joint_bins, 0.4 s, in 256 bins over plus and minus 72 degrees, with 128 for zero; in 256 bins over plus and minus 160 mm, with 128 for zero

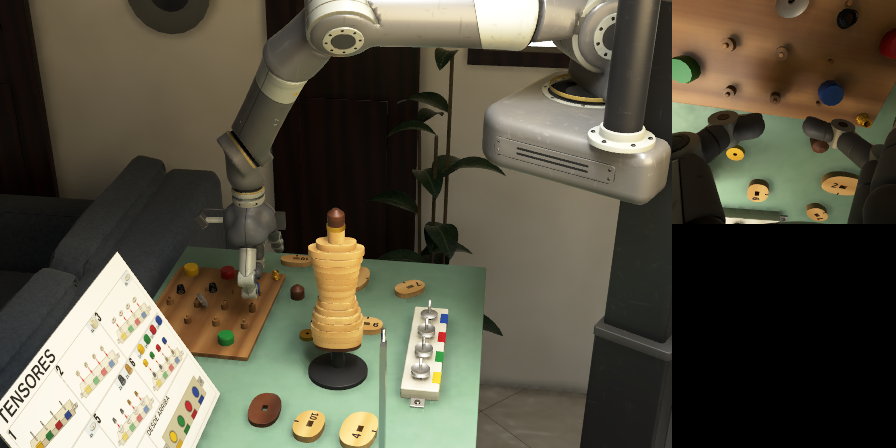R joints -50 80 -37 84 54 46 25, 588 226 64, -1 -1 -100, 56 -83 0, 37, tips 0 -31 158, 30 122 160, 0 29 160, -30 125 157. Torso joints 971. Base. Camera -520 1336 981, 56 -69 -45, -78 -63 -1

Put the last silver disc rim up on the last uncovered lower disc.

135 140 125 94 110 144 120 61 128 128 128 128 128 128 128 128 128 128 128 128 130 128 128 128
